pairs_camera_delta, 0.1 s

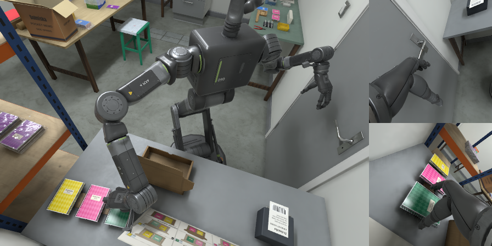R -253 341 757, -8 57 82, -98 -20 5, 96, tips 15 -12 123, 24 105 124, 6 106 125, -10 40 66, -21 39 59. L 658 -123 980, -8 61 79, -37 -75 55, 96, tips 15 12 123, 21 -106 124, 4 -106 125, -13 -107 122, -28 -104 102. Base. Camera 1689, 8 -61 -79

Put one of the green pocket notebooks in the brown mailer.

R: position x=-1 y=+3 z=+5 rotation rx=-0.2 ry=+0.0 rz=+0.0 thumb thumb_x=+0 thumb_y=+0 thumb_z=+0 index index_x=+0 index_y=+0 index_z=+0 ring ring_x=+0 ring_y=+0 ring_z=+0 little little_x=+0 little_y=+0 little_z=+0 | L: position x=+0 y=+0 z=+0 | base forward=+0 left=+0 turn_left=+0.0
